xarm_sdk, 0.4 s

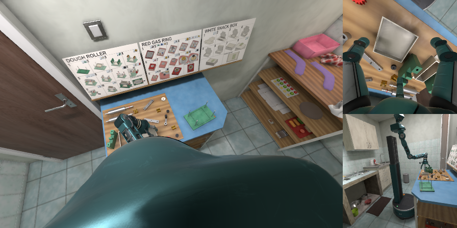R 422 51 94, 0 1 -100, 2 100 1, 146, tips 0 -81 153, 70 41 152, -70 41 152. Base. Camera 91 -22 901, 45 -16 -88, -34 -94 0
arm.set_servo_cartesian([421.6, 50.7, 94.2, 179.2, 0.0, 178.9])
arm.set_gripper_position(840)
arm.move_thumb(0.0, -81.2, 152.7)
arm.move_index(70.5, 40.7, 152.3)
arm.move_middle(-70.4, 40.7, 152.3)
base.move(0.0, 0.0, 0.0)

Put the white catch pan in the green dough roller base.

arm.set_servo_cartesian([415.9, 41.1, 74.8, 179.8, 0.2, 182.3])
arm.set_gripper_position(838)
arm.move_thumb(0.0, -80.9, 152.3)
arm.move_index(70.3, 41.1, 152.3)
arm.move_middle(-70.3, 41.1, 152.3)
base.move(0.1, 0.0, 0.0)
